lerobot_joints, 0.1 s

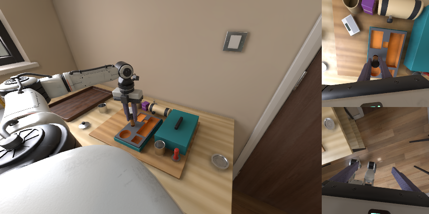R joints 114 45 -87 122 -64 98 -101, 336 -160 1002, 0 0 -100, 0 -100 0, 128. L joints 97 104 -96 102 88 -91 41, 297 575 851, 0 0 -100, 67 -74 0, 27. Torso joints 289. Base. Head 54 34. Camera 122 72 1276, 48 67 -57, 81 -58 0
{"right_j1.pos": 114.5, "right_j2.pos": 45.2, "right_j3.pos": -86.9, "right_j4.pos": 121.7, "right_j5.pos": -64.3, "right_j6.pos": 97.9, "right_j7.pos": -101.1, "right_grip.pos": 100, "left_j1.pos": 97.2, "left_j2.pos": 103.6, "left_j3.pos": -96.3, "left_j4.pos": 102.2, "left_j5.pos": 88.4, "left_j6.pos": -90.9, "left_j7.pos": 40.8, "left_grip.pos": 21, "t1.pos": 288.8, "forward.pos": 0.0, "left.pos": 0.0, "turn_left.pos": 0.0, "pan.pos": 54.3, "tilt.pos": 34.4}

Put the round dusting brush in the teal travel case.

{"right_j1.pos": 114.5, "right_j2.pos": 45.1, "right_j3.pos": -86.9, "right_j4.pos": 121.7, "right_j5.pos": -64.4, "right_j6.pos": 97.9, "right_j7.pos": -101.1, "right_grip.pos": 100, "left_j1.pos": 97.0, "left_j2.pos": 103.3, "left_j3.pos": -96.5, "left_j4.pos": 101.8, "left_j5.pos": 88.6, "left_j6.pos": -90.7, "left_j7.pos": 40.7, "left_grip.pos": 15, "t1.pos": 288.8, "forward.pos": 0.0, "left.pos": 0.0, "turn_left.pos": 0.0, "pan.pos": 54.1, "tilt.pos": 34.5}
